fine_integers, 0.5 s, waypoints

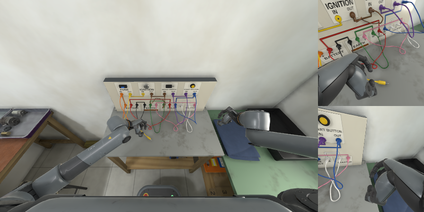R 479 -352 170, 12 36 -93, 82 -56 -11, 10, tips 18 28 108, 26 66 109, 6 44 75, -13 40 67. L 457 98 71, -21 -39 -89, -97 16 16, 11, tips 17 -27 108, 26 -65 109, 6 -44 75, -13 -40 67. Base. Head 0 49. Camera 128 0 698, 66 0 -75, 0 -100 0
47874,-35241,17035,-25271,-13036,-4023,1039,1757,2778,10761,2564,6555,10932,560,4380,7520,-1312,4042,6682,45660,9846,7098,17876,-20212,2179,1089,1719,-2715,10788,2564,-6534,10885,560,-4374,7524,-1309,-4006,6666,0,0,0,23,8504

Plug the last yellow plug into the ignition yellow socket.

47976,-35153,16967,-25340,-12897,-3899,1055,1749,2773,10761,2581,6644,10840,560,4378,7509,-1335,4040,6693,44224,9106,3066,15832,-21958,1661,1166,1750,-2631,10796,2541,-6594,10894,560,-4352,7532,-1326,-3975,6676,-1,0,-3,43,8508
